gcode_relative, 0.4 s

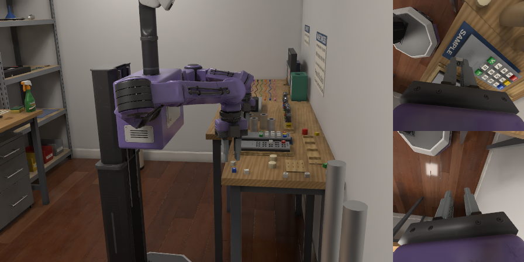R 380 -246 142, 0 0 -100, 92 38 0, 28. L 368 343 79, 0 1 -100, 89 45 0, 15. Base. Camera 524 -1441 589, -20 94 -29, 98 20 -3

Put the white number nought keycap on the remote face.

T2 G91 G1 X41.9 Y-71.0 Z4.0 A-0.3 B-0.4 C39.4 S0.3
